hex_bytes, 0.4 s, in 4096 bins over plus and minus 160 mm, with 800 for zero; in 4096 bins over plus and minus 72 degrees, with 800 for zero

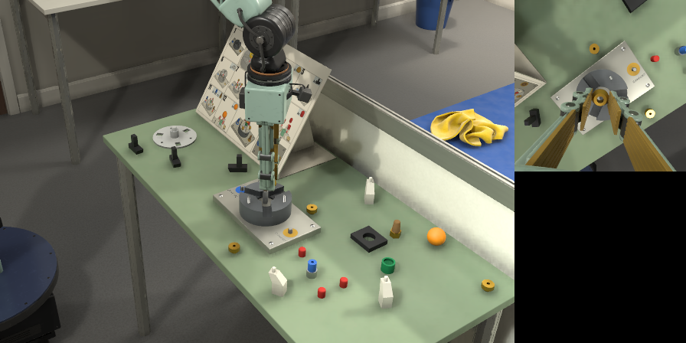R 34 821 1237, 2 100 0, -19 1 -98, 32. Base. Camera 1693, 1 55 84, 100 -1 0

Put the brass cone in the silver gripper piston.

7C882A842800800800E18800800800
